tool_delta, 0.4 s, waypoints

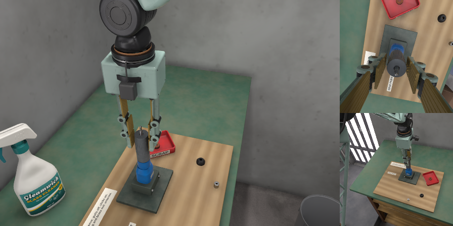R -77 501 524, 0 100 0, 98 0 -22, 46. Camera 727, 0 62 78, 100 0 0

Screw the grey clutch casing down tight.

R500500500500500424500
